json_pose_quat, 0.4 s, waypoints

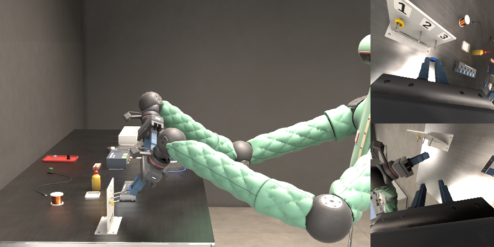R 905 223 191, -10 69 -72, 55 -56 -62, 32. L 931 371 105, 59 -23 -77, 19 -89 41, 15. Camera 636 1881 555, 9 -98 -15, -100 -9 1
{"right": {"position": [0.905, 0.223, 0.191], "rotation": [0.371, -0.881, -0.285, -0.064], "gripper": 0.032}, "left": {"position": [0.931, 0.371, 0.105], "rotation": [0.172, 0.929, 0.156, 0.289], "gripper": 0.015}}

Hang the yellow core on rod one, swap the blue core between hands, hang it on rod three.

{"left": {"position": [0.941, 0.371, 0.102], "rotation": [0.168, 0.930, 0.159, 0.287], "gripper": 0.000}}
